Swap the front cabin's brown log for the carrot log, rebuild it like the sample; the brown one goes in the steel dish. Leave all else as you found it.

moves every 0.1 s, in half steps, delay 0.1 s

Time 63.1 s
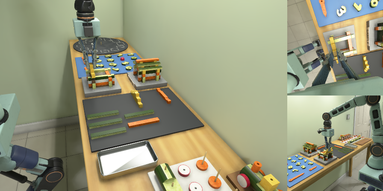C532 R448581442500600500593500537014e391482382

R547484462
R561490449500502500500
R569498444
R571506443
R570514446
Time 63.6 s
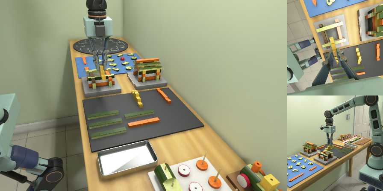C532 R463578430500600500593500536014e394482380

R569522444
R571534443499502498500
R566546446
R551552460
R534554474
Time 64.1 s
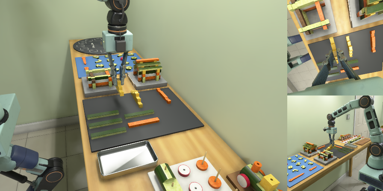C532 R482588415500600500594500535014e406486380

R516552488
R504546495
R500532500
R498520501
R498508501
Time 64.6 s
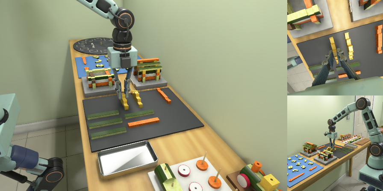C532 R485599412500600500593500535014e413489381

hold
R500500500
hold
R500500500500500500516
hold
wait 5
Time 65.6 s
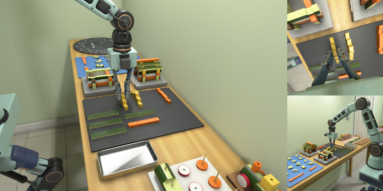C532 R485600412500600500593500535023e413489381

hold
R500498500
R500488500
R500476500
R500466500
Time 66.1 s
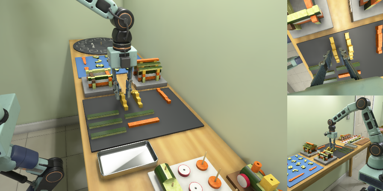C532 R485598412500600500593500536030e413489381

R498464501500502500500
R492468507500512500500
R486472515500526500500
R474478527501546502500
R464482534500562500500
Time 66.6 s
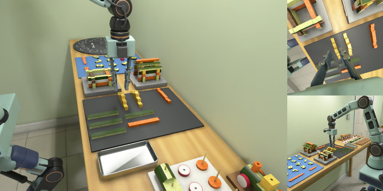C532 R483590414500600500598500522030e409487380

R460486539500568500500
R458490540500570500500
R460492539500572500500
R460494539500570500500
R460496539501570502500
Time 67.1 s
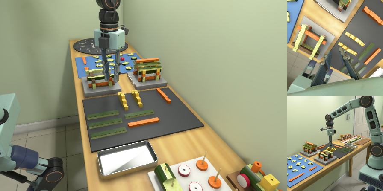C532 R472586425501600500591499458030e401485383

R460498539503570501500
R460498539502570499500
R462498538500568500500
R470502529500552500500
R480504518501534502500
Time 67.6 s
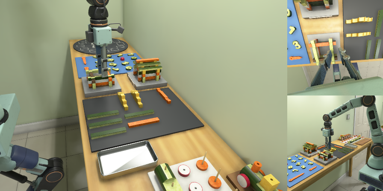C532 R462586435501600500552499414030e396483385

R491504508501516502500
hold
hold
hold
R502516499
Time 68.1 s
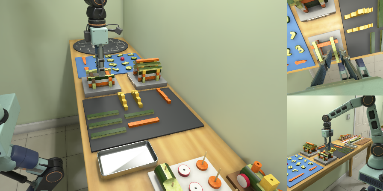C532 R459587437500600500537500407030e396483386

R502528499
R502522499
R500508500
hold
hold
